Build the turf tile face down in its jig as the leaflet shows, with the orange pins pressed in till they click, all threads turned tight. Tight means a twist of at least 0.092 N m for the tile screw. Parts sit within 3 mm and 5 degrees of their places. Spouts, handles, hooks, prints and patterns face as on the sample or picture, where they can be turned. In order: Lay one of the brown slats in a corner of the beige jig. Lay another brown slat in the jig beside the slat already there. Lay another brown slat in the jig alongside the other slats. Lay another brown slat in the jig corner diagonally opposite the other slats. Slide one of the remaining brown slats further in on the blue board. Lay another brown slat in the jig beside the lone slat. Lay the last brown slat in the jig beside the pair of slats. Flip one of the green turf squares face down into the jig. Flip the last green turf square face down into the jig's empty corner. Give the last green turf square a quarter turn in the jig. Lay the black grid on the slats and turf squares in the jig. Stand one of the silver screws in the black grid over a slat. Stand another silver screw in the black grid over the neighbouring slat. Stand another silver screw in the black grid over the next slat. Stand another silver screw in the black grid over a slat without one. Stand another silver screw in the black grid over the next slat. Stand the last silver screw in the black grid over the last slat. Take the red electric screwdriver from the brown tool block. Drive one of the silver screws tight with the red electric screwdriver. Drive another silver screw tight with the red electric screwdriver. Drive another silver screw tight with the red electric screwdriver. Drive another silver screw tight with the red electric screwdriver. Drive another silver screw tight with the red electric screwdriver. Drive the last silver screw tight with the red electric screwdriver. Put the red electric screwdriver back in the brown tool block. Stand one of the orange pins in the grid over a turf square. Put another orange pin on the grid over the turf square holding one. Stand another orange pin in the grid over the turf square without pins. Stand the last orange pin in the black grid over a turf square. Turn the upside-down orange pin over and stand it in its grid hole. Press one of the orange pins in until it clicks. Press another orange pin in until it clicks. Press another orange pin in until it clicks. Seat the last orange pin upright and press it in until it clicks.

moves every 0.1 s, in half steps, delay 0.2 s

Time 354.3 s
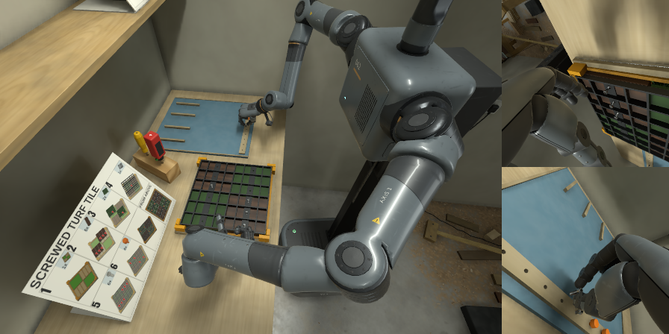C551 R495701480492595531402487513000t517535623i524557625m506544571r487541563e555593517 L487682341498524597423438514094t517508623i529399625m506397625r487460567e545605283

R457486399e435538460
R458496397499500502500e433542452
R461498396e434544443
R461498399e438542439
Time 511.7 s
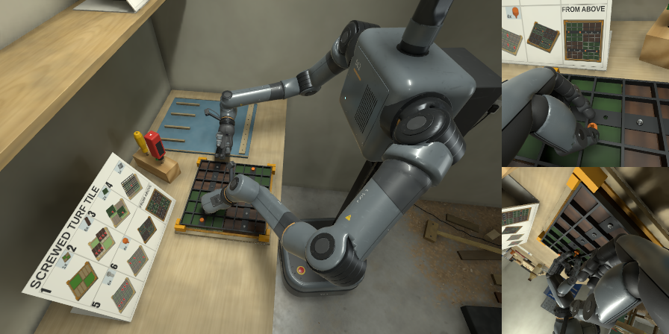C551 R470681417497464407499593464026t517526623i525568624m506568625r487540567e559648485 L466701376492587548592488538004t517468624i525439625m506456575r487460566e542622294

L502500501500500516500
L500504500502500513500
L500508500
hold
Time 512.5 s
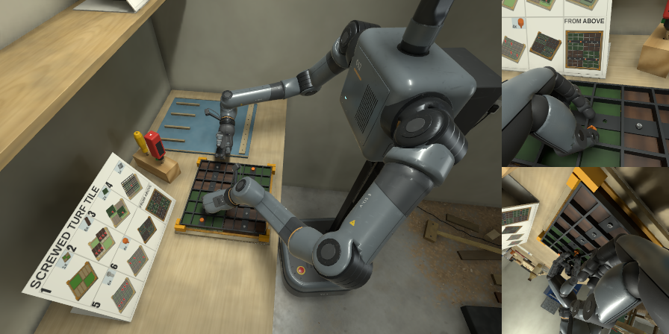C551 R471681417497464407499593464026t517526623i525568624m506568625r487540567e559648485 L465701376483585549593497537005t517469624i525439625m506456575r487460566e546626294

L502502501
L503496499
L503494499t499502500
L500494500t499503500e494490499
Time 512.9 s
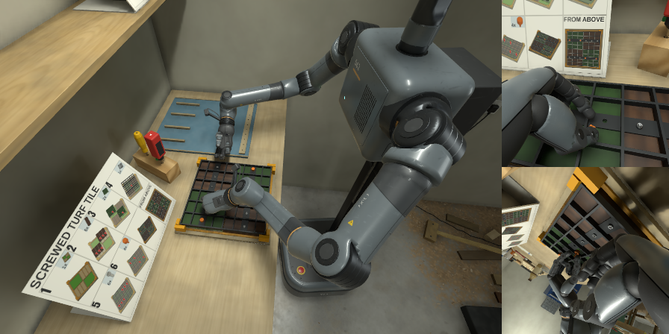C551 R470681417497464407499593464026t517526623i525568624m506568625r487540567e559648485 L465701376483585549593497537003t517467623i525439625m506456575r487460566e546627294

L499494502t499503500
L497496501t500501500
hold
hold
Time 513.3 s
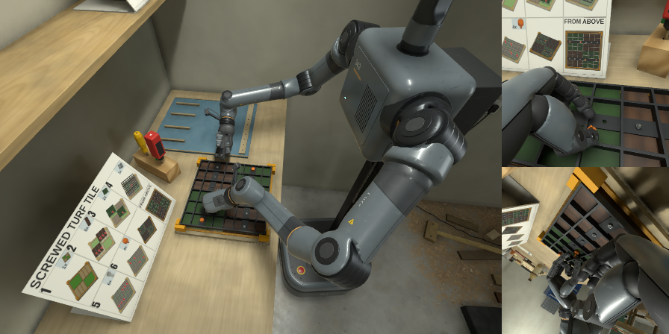C551 R470681417497464407499593464026t517526623i525568624m506568625r487540567e559648485 L465700376483585549593497537005t516469624i525439625m506456575r487460566e545625294

L498500499
hold
L499502502
L499504502
L500504500
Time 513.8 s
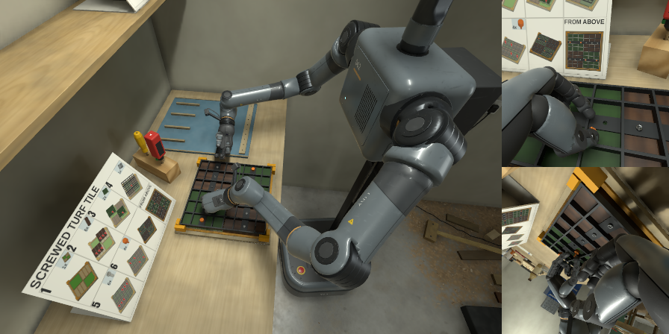C551 R470681417497464407499593464026t517526623i525568624m506568625r487540567e559648485 L465700376483585549593497537005t517469624i525439625m506456575r487460566e545625294

L500504500
hold
L502504501
hold
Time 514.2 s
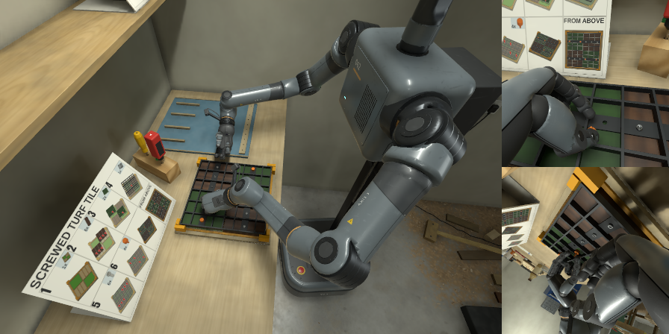C551 R470681417497464407499593464026t517526623i525568624m506568625r487540567e559648485 L465701376483585549593497537005t517469623i525439625m506456575r487460566e545626294

hold
L501502498
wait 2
L500502500499506497500
L498500499499512495500
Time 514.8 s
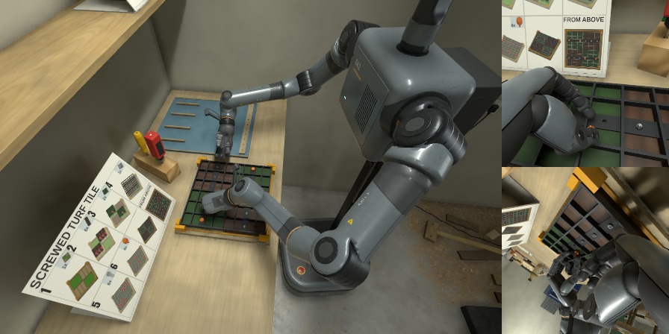C551 R470681417497464407499593464026t517526623i525568624m506568625r487540567e559648485 L465702376483585549593497537004t517468623i525439625m506456575r487460566e545626294

L497500501497520494500
L497500501497526494500t498502501
L497498498497522494500
L498498499499514495500
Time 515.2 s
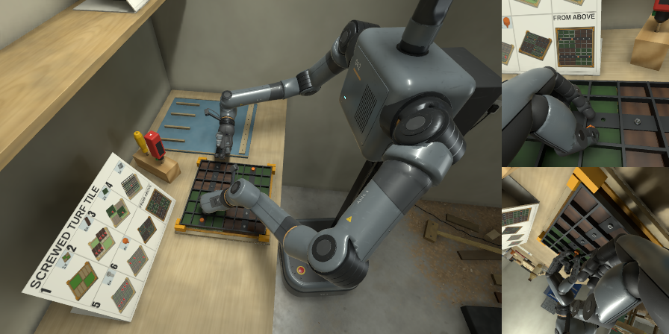C551 R470681417497464407499593464026t517526623i525568624m506568625r487540567e559648485 L465702377491587549596494527003t518467623i525439625m506456575r487460566e544623294

L500502500
Lt498503501
L503502499500502500500t498503500
L502502501
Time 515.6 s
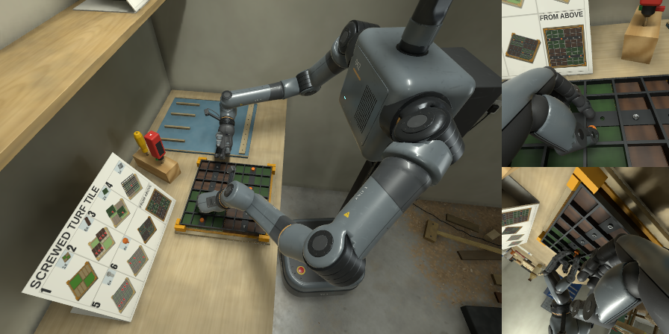C551 R470681417497464407499593464026t517526623i525568624m506568625r487540567e559648485 L464702376498587549598492518003t517467624i525439625m506456575r487460566e541619293

hold
Lt498504501
L503502499497500501500t499500501i500503500
L503500502487498499500t500496500i500506500
L504500505478498499500t500495500e472478516
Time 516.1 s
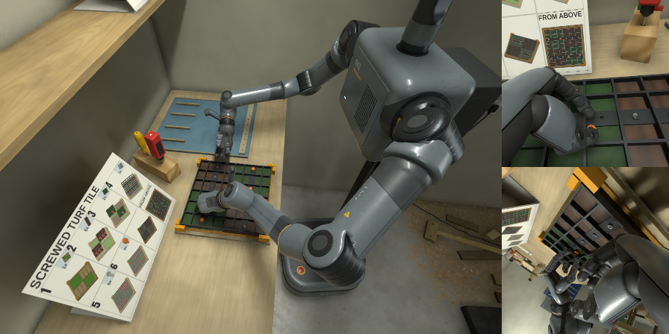C551 R470681417497464407499593464026t517526623i525568624m506568625r487540567e559648485 L464702376499587549598492517003t517467623i525439625m506456575r487460566e541619293

L502500504483500497500t500496500i500506500
L503500499492500498500t500496500i500506500
L503498499497500498500t499500500
L504500498t500496498i500505497m500500499r500500499
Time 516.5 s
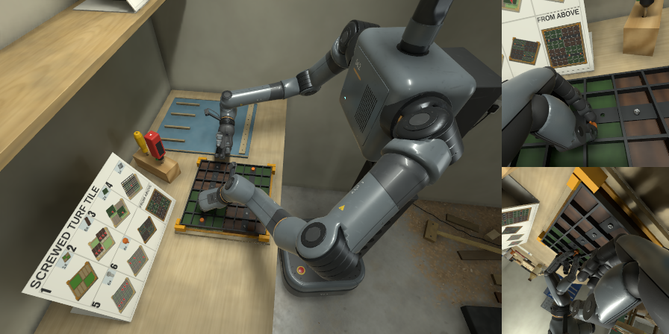C551 R470681417497464407499593464026t517526623i525568624m506568625r487540567e559648485 L465702376499592539598493519000t517462624i524444625m506456575r487460566e537616296

Lt500494497i499507496m500500497r500500497
Lt501495498
Lt500493498i499508497m500500497r500500497
L500500500t501493499m500500497r500500497
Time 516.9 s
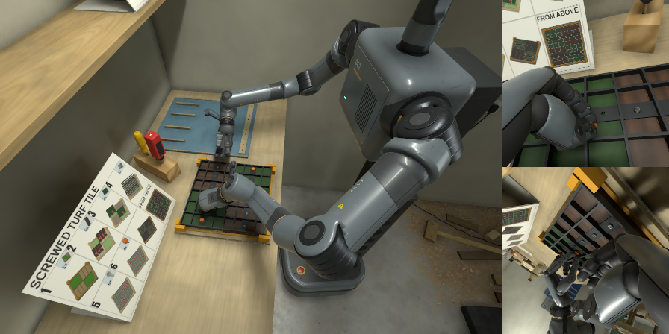C551 R470681417497464407499593464026t517526623i525568624m506568625r487540567e559648485 L466702376500593538598492519000t517461623i524446625m506456574r487460565e536615296

Lm500500497
Lm500500497r500500497
hold
L500496500m500500497r500499498
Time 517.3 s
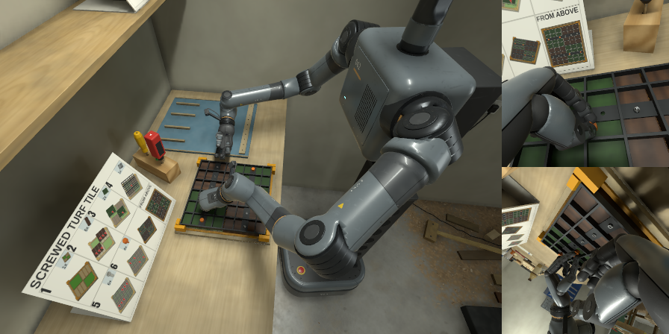C551 R470681417497464407499593464026t517526623i525568624m506568625r487540567e559648485 L466702376500593537598492519000t516460623i524446625m506456570r487460562e536615296

L500492500
L501484503
L501480503t502495498i499507498m500500498r500499499
L501482503t502496499i499505499m500499500r500499500
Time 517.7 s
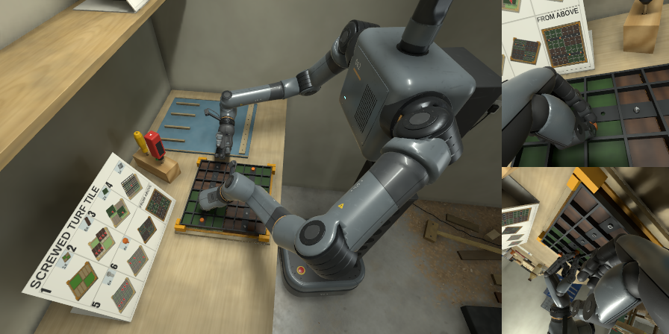C551 R470681417497464407499593464026t517526623i525568624m506568625r487540567e559648485 L466701376500593537598492519000t516460624i524446625m506456567r487459559e536615296

L499488502m500500501r500500501
L499492502m500500502
Lr500501502
hold
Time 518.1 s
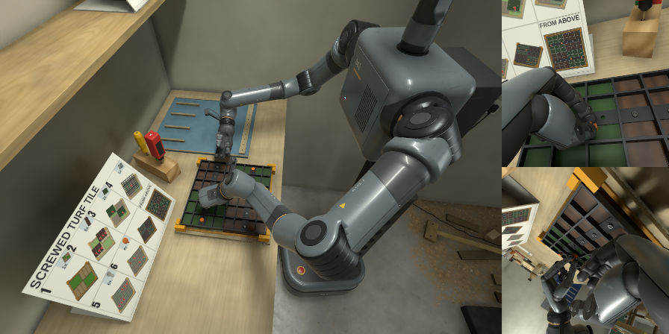C551 R470681417497464407499593464026t517526623i525568624m506568625r487540567e559648485 L466698377500593537598492519000t516461624i524446626m506456566r487458559e536613295

hold
L500486500503500499500
L500472500504500500500
L500464500516500500500
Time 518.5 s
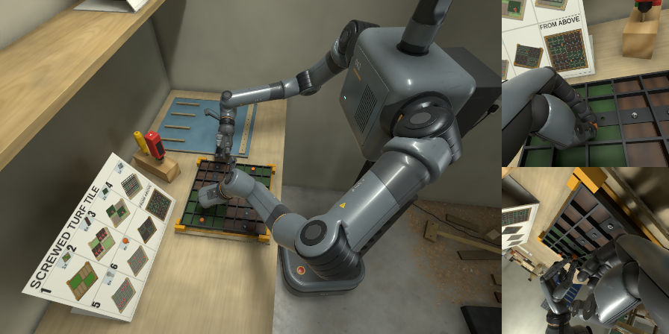C551 R470681417497464407499593464026t517526623i525568624m506568625r487540567e559648485 L466697377500593538598492519000t516461624i524446626m506456567r487459561e536613295

R499500497 L502464501529500498500
R499502490 L502472501533500498500
R498506480 L501480503535500499500
R495512472 L501486503536500498500
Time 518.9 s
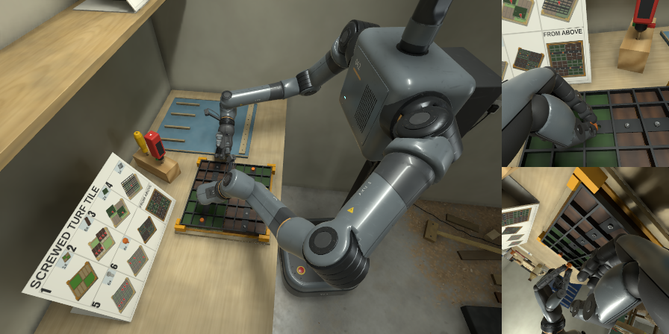C551 R470681416497464407499593464026t517526623i525568624m506568625r487540567e559648484 L466690378501586551598488518000t516461624i524446626m506456567r487459561e539611290

R494514466 L500490500536500498500
R494512466 L501492503535498499500
R496512467 L501492503533498498500
R497514466 L502492504535500499500
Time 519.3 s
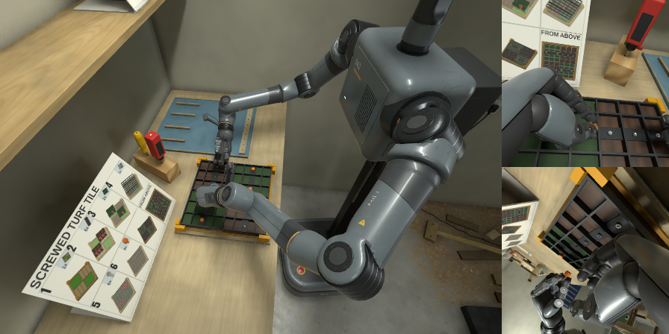C551 R469684411497464407499593464026t517526623i525568624m506568625r487540567e557649481 L466686379502572569598483514000t516461624i524446626m506456567r487459561e546615287

R494512466 L502494504535500499500
R493512468 L502496504536500498500
R496512467 L500496504536498498500
R497506468 L500496504535498499500
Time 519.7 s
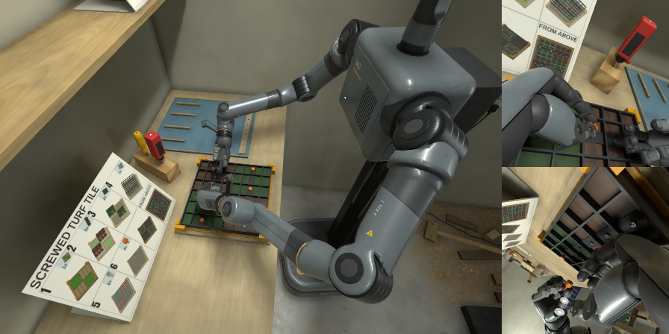C551 R468686403497463407499593463026t517526623i525568624m506568625r487540567e555650477 L466684380503549587597478509000t516461624i524446626m506456567r487459561e552623286

R498500471 L501496505535498499500
R498496476 L501496505535500499500
R499494478 L500496507533500498500e513534521
R499494481 L500496504526498499500
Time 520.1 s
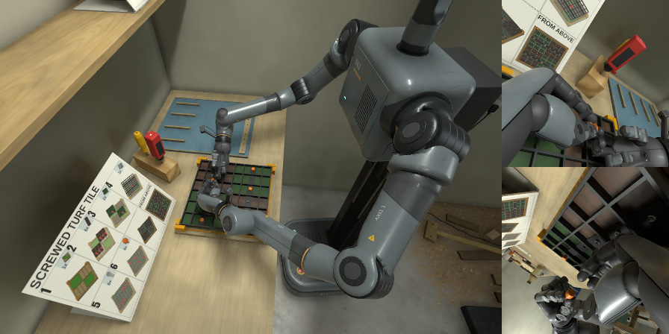C551 R467687396497464407499593464026t517526623i525568624m506568625r487540567e553650473 L466682382502524597597475504000t516461624i524446626m506456567r487459561e557631289

R501494487498500499500 L501498503519498499500
R502496492
R501498498 Lt503495499i500506498m500500501
hold
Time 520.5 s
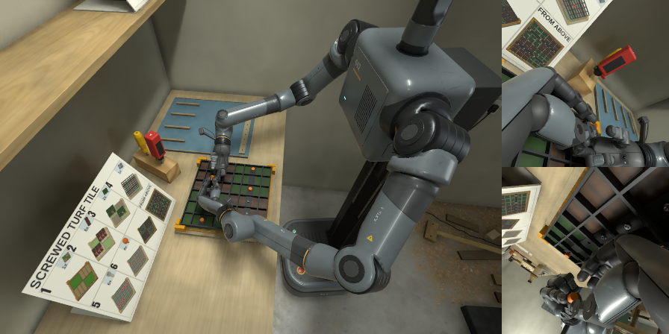C551 R467686393497463407499593463026t517526623i525568624m506568625r487540567e552651472 L466680383502507600597474500000t516461624i524446626m506456567r487459561e560636293

hold
hold
hold
L501500503
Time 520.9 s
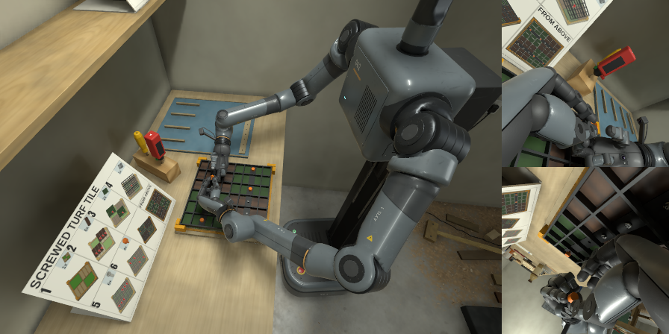C551 R467686393497463407499593463026t517526623i525568624m506568625r487540567e552651472 L466680383502507600597474500000t518461624i524446626m506456568r487459561e560637293

hold
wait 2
R500498496
R501496491
R501494487
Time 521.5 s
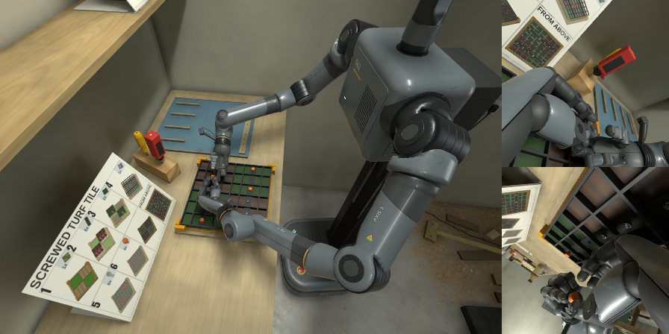C551 R467686393497463407499593463026t517526623i525568624m506568625r487540567e552651472 L466680383502507600597474500000t518461624i524446626m506456568r487459561e560637293

R500492484
R498492483
R498492483
R499494486
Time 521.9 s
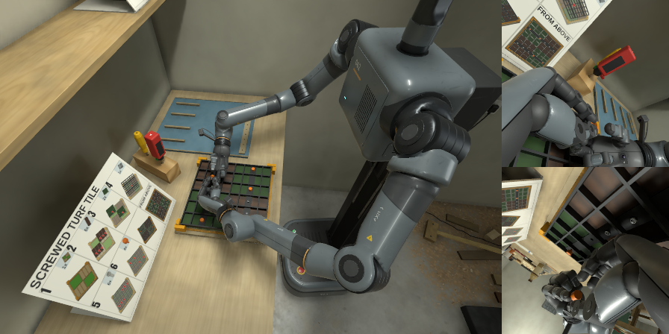C551 R467685390497463407499593463026t517526623i525568624m506568625r487540567e552651471 L466680383502507600597474500000t518461624i524446626m506456568r487459561e560637293

R500496488
Lt501494498
R501498498
hold
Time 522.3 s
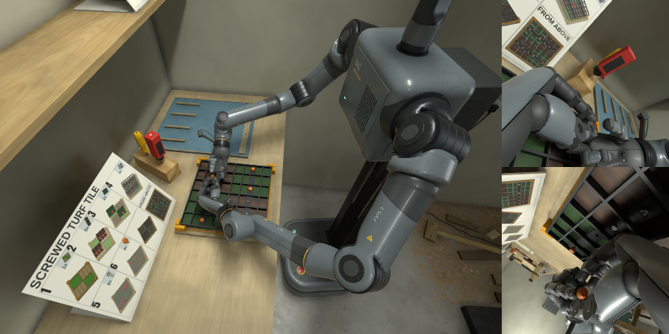C551 R467684387497463407499593463026t517526623i525568624m506568625r487540567e552651470 L466680383502507600597474500000t518461624i524446626m506456568r487459561e560637293

hold
Rt500502500i500499500m500497500
Rt500504500i500496500m500495500
Rt500504500m500495500
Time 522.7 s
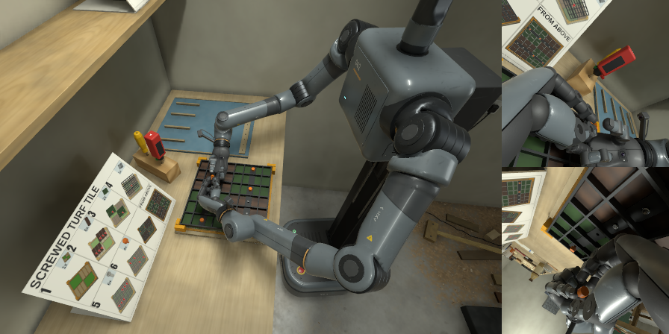C551 R467684387497463407499593463026t517526623i525568624m506568625r487540567e552651470 L466680383502507600597474500000t517461624i524446626m506456568r487459561e560637293

Rt500504500i500496500m500494500
Rt500503500i500496500m500495500
Rt500503500i500496500m500494499
Rt500503500i500496500m500494499
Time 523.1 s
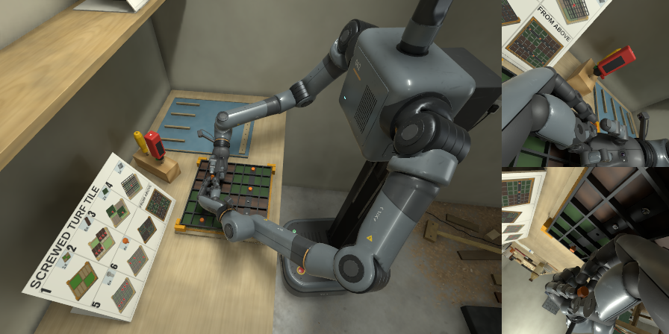C551 R467684387497463407499593463016t517530623i525564624m506562625r487540567e552651470 L466680383502507600597474500000t517461624i524446626m506456568r487459561e560637293

Rt500504500i500496500m500495500
Rt500504500i500496500m500495500
Rt500499500i500496500m500500499
Ri500496500m500500499
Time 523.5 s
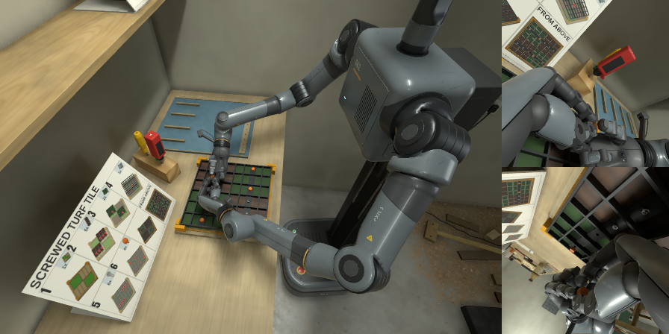C551 R467684387497463407499593463008t517533624i525559624m506557625r487540567e552651470 L466680383502507600597474500000t517461624i524446626m506456568r487459561e560637293

Rt500502500i500501500m500498499
Rt501508498i500498499m500495499r500500499 Lr500500499
Rt501511497i500497498m500493498r500500497 Lm500500499
Rt501511497i500495498m500493497
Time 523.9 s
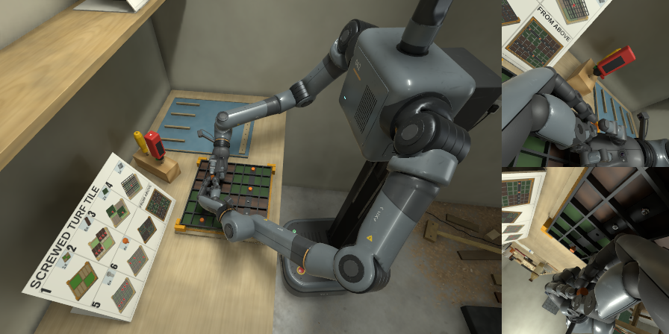C551 R467684387497463407499593463008t517532624i524557625m506557625r487540567e552651470 L466680383502507600597474500000t517461624i524446626m506456568r487459561e560637293

Ri500495498m500492497r500500497
Rt501510497r500500497
Rt501511497i500495498m500492496r500500497
Rr500500497
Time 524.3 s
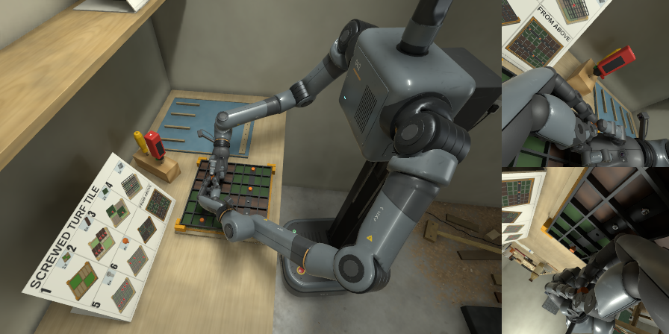C551 R467684387497463407499593463005t517535623i524557624m506556625r487540563e552651470 L466680383502507600597474500000t518461624i524446626m506456567r487459560e560637293

Rr500500497 Lt500495499
Rt501512496
Ri500495498m500492496r500501497 Lt500498499i500503499
Lt500500499i500499500
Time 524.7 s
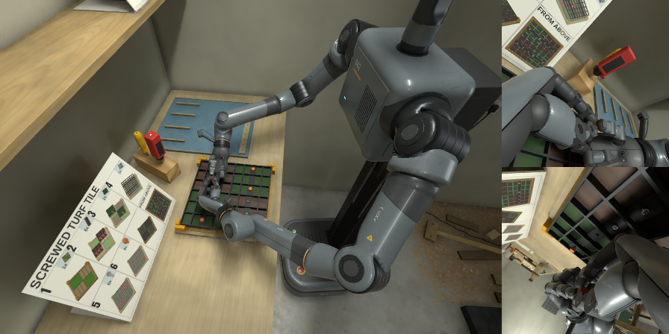C551 R467684387497463407499593463005t517535623i524557624m506556625r487540560e552651470 L466680383502507600597474500000t518461624i524446626m506456567r487459560e560637293

Rt501512496i500494498m500491496 Lt500501500
Rr500501499 Lt500502500i500498500
Rt501513496 Lt500502500i500498500
Rr500502499 Lt500503500i500497500
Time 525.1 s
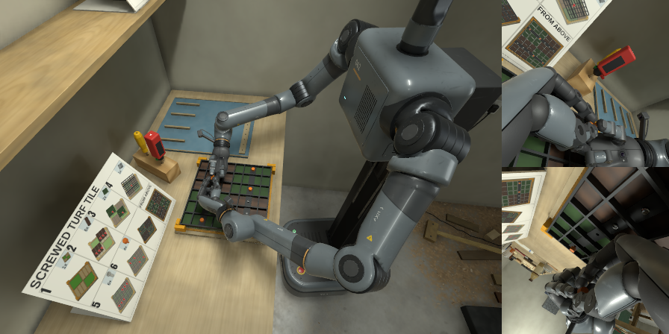C551 R467684387497463407499593463004t517535623i524557624m506556625r487541557e552651470 L466680383502507600597474500000t518462624i524445626m506456567r487459560e560637293

Lt499509500i501492500m500500503r500500503
Rt501514495i499493498m500491495 Lt499514499i501491499m500500505r500501504
Lt498514499m500500505r500501505
Lt499507500m500500504r500500504
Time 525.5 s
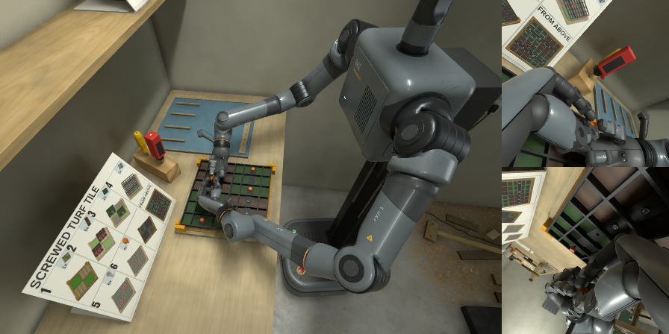C551 R467684387497463407499593463004t517535623i524557624m506556625r486543556e552651470 L466680383502507600597474500003t518467624i525440626m506456569r487459561e560637293

Lt499499500i500499500m500500503
Lt500496500
Lt500496500r500500501
hold
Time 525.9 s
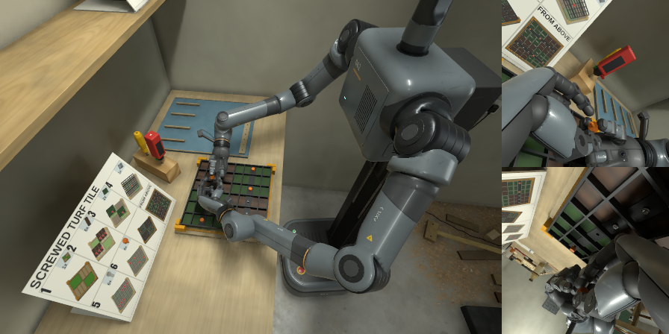C551 R467684387497463407499593463004t517535623i524556624m506555624r486543556e552651470 L466680383502507600597474500014t517476623i525434625m506456574r487459566e560637293

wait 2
L499498497
L501496491
R501500503 L500492484
R500502507 L500490477
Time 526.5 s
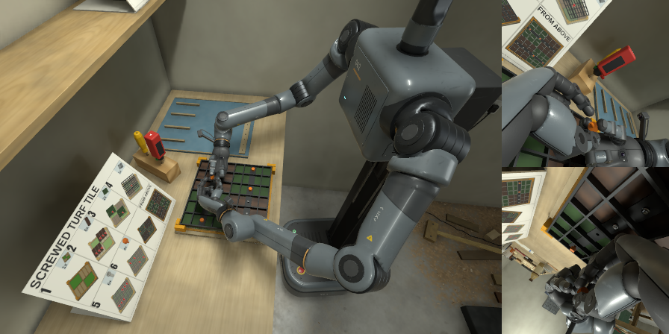C551 R467684387497463407499593463004t517535623i524556624m506555624r486543556e552651470 L466680383502507600597474500011t517473623i525435625m506456575r487460567e560637293

R501504510503498502500 L495494460500502500500
R500506512506496506500 L489502438499504502500
R497504510510494510500 L483512418497506505500
R494504506518488517500 L480520407495508504500
